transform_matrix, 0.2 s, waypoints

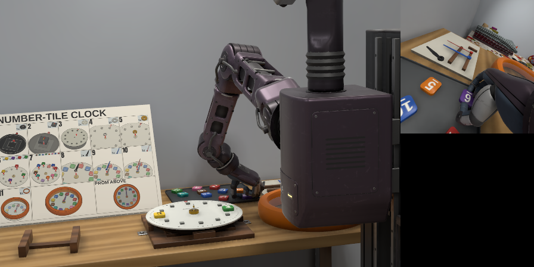R 77 -639 782, -3 -26 -97, -100 7 1, 13, tips 14 21 90, 14 56 92, 5 36 63, -8 34 55, -18 33 50. Base. Camera 391 1105 1276, -11 -98 -17, -99 12 -4
matrix: -0.064 -0.998 -0.028 0.077 -0.964 0.069 -0.259 -0.639 0.260 0.010 -0.966 0.782; gripper: 0.013; thumb: 0.014 0.021 0.090; index: 0.014 0.056 0.092; middle: 0.005 0.036 0.063; ring: -0.008 0.034 0.055; little: -0.018 0.033 0.050
base: 0.000 0.000 0.000

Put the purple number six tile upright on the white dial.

matrix: -0.073 -0.997 -0.019 0.078 -0.964 0.075 -0.256 -0.639 0.256 0.000 -0.967 0.787; gripper: 0.000; thumb: 0.015 0.034 0.086; index: 0.016 0.044 0.085; middle: 0.005 0.036 0.058; ring: -0.008 0.034 0.053; little: -0.018 0.033 0.048
